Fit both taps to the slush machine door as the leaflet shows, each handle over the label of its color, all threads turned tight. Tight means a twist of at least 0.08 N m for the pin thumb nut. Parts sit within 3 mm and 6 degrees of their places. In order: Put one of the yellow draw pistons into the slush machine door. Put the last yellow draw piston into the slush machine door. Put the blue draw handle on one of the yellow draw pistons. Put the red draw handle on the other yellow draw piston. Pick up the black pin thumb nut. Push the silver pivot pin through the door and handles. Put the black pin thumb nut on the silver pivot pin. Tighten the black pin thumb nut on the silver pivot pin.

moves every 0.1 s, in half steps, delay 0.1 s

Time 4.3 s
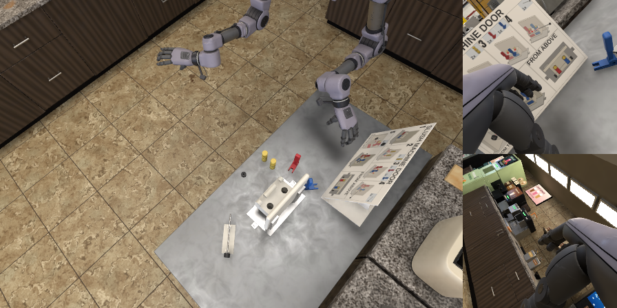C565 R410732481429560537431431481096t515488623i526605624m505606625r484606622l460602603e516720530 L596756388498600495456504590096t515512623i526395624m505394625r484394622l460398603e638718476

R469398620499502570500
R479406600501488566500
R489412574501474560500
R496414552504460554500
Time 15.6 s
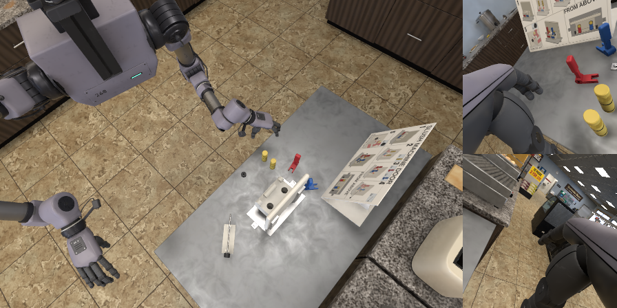C565 R391711260517594471549466420096t515488623i526605624m505606625r484606622l460602603e320611290 L519756389508600499400508494086t515504624i525403626m505402625r489460567l473463560e442718454

L502496472510562484500t500489500i499510500m500511500
L502496474510566484500t500489500i499511500m500511500
L502496474512566484500t500488500i499511500m500511500
L502494474512566484500t500499500i500500499m500501500
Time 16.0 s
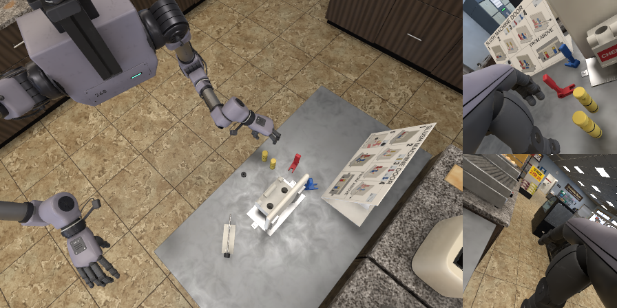C565 R391711260517594471549466420096t515488623i526605624m505606625r484606622l460602603e320611290 L520755383519598502410517539060t515491624i524416626m505416625r489460567l473463560e442716459

L502494474510566484500t500490499i500504499m500505499r500500498l500500498
L502496478510566484500t500501500i500502500m500502500r500500499l500500499
L502498480510566484500t500497500i500505500m500505500
L502498478512566484500t500499500i500501500m500501500r500500501l500500501
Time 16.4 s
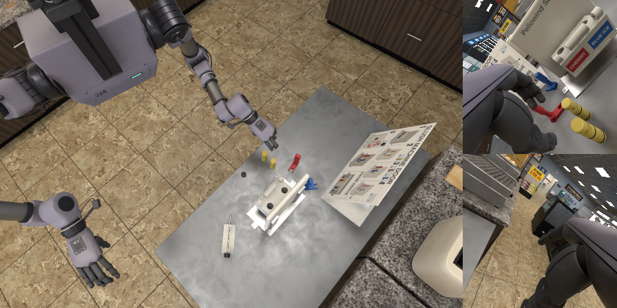C565 R391711260517594471549466420096t515488623i526605624m505606625r484606622l460602603e320611290 L521754377532595498442521579045t515482624i523422625m505422625r489460565l473463559e449713466

L502498480512566486500t501485498i500506500m500506499r500500499l500500499
L502500480512566486500t500499500i500501500m500501500r500500501l500500501
L504502484512564486500t500498500i500502500m500502500
L504504482510564486500t499506501i500499500m500499501r500500501l500500501
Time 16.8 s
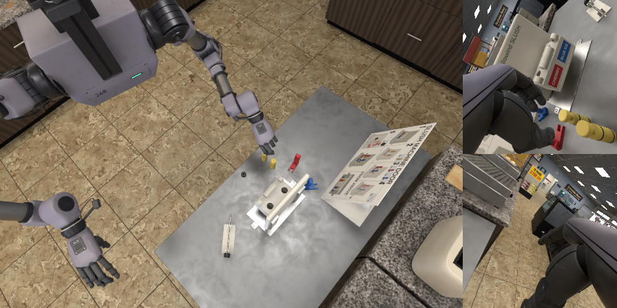C565 R391711260517594471549466420096t515488623i526605624m505606625r484606622l460602603e320611290 L522754373540591489490516598033t516475623i523427625m505427625r489460565l473463559e461707472

L506504484510562488500
L506506486510556488500
L504508490508546490500
L502512494506538492500
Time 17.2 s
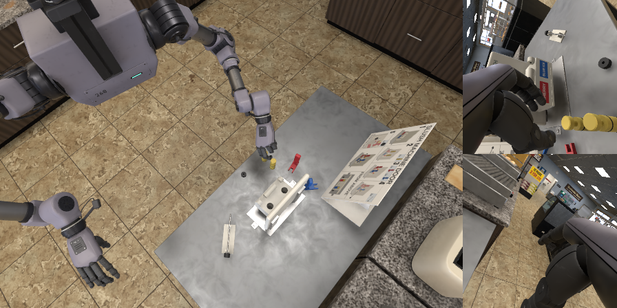C565 R391711260517594471549466420096t515488623i526605624m505606625r484606622l460602603e320611290 L523755369543588478535506593040t515481624i523426625m505426626r489460566l473463560e476701472

L504514496506530494500
L506516496504520498500
L504516496502510500500
L502510498
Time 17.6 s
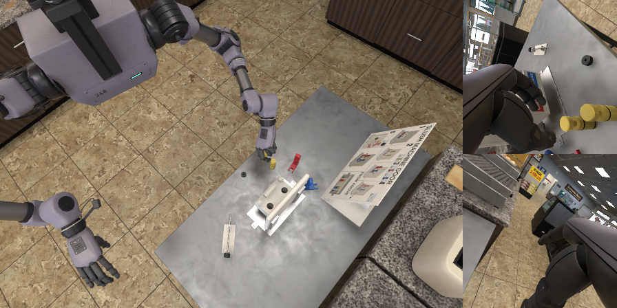C565 R391711260517594471549466420096t515488623i526605624m505606625r484606622l460602603e320611290 L524758367541586471556501583040t515481624i523426625m505426626r489460566l473463560e481700470

L500504500
hold
hold
L506522496
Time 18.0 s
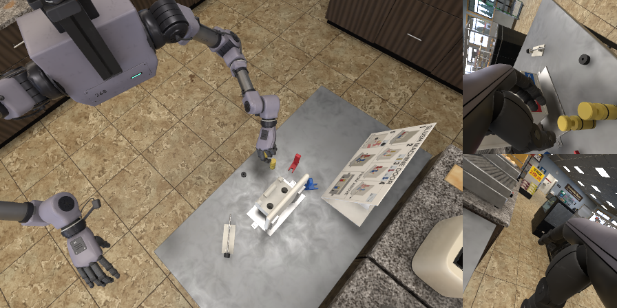C565 R391711260517594471549466420096t515488623i526605624m505606625r484606622l460602603e320611290 L524759367541587471557500582040t515481624i523426625m505426626r489460566l473463560e481701469

L510544492502498500500
L510548490
L510540494t500497500i500501500m500502500
L510532496i500500501
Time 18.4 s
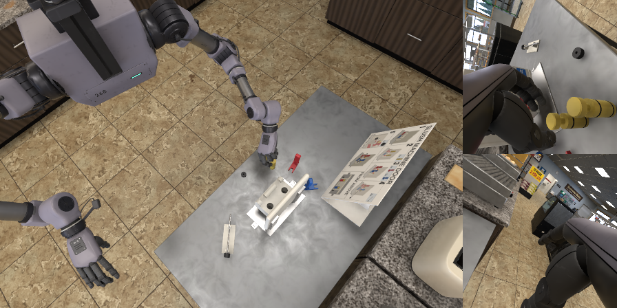C565 R391711260517594471549466420096t515488623i526605624m505606625r484606622l460602603e320611290 L526768366541587472556500583040t515481624i523426625m505426626r489460566l473463560e478706463

L506522496t500493499i500502500m500503499r500500499l500500499
L502514498t500497500i500502500m500503500r500501500l500499500
Lt500496500i499506500m500505500r500501500l500499500
Lt500497500r500500501l500500501
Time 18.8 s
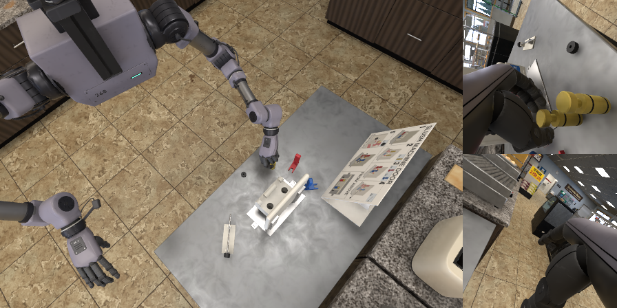C565 R391711260517594471549466420096t515488623i526605624m505606625r484606622l460602603e320611290 L527772365541587472557500583032t515476624i523428625m505429625r489460566l473462559e476708460

Lt500496500i500505500m500505500r500499500
Lt500496500i499506500m500505500l500501500
Li499506500m500505500
Lt500496500i499506500m500505500
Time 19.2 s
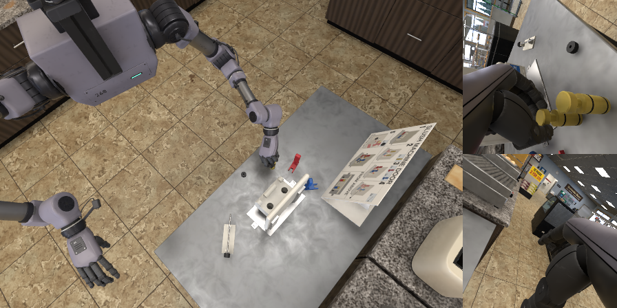C565 R391711260517594471549466420096t515488623i526605624m505606625r484606622l460602603e320611290 L527772365541587472556500583022t515472624i522434626m505435626r489460566l473463560e476708460

Lt500499499i500502499m500501499
Lt501493498i500503498m500502498r500500499l500500499
Lt501487497i500505498m500504498r500500497l500500497
Lt502484496i499507498m500506498
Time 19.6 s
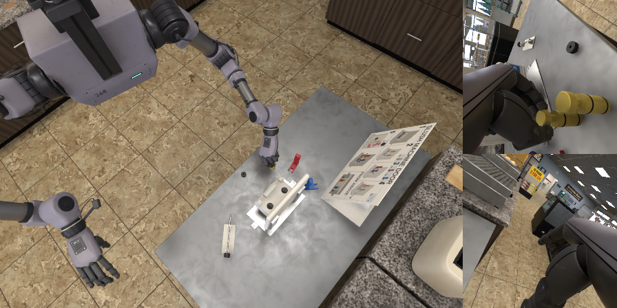C565 R391711260517594471549466420096t515488623i526605624m505606625r484606622l460602603e320611290 L527772365541587472556500583021t515472624i522436625m505437625r489460566l473463559e476708460

Lt501486496r500500497
L500496500i499509498m500507498r500500497l500500498
L498478502l500500498
L494454502500502500500r500500497l500500498
